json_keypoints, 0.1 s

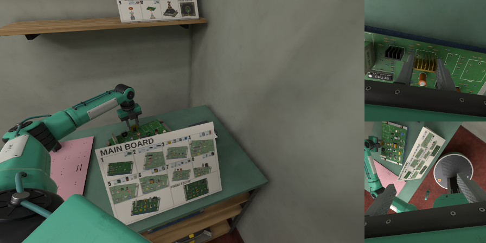R 460 76 1499, 8 18 -98, -4 -98 -19, 110. L 590 578 854, 0 0 -100, 89 -45 0, 37. Base. Camera 131 41 1442, 68 35 -65, 45 -89 0
{"right": {"points": [450.1, 53.6, 1616.3, 461.9, 139.4, 1510.8, 457.2, 11.8, 1486.6]}, "left": {"points": [590.0, 577.5, 974.5, 614.9, 565.0, 854.4, 564.2, 590.4, 854.6]}, "base": [0.0, 0.0, 0.000]}

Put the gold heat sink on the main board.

{"right": {"points": [449.8, 53.7, 1616.4, 461.7, 139.5, 1510.9, 457.0, 11.8, 1486.7]}, "left": {"points": [589.7, 576.8, 971.0, 610.0, 566.1, 850.9, 568.4, 587.5, 851.1]}}
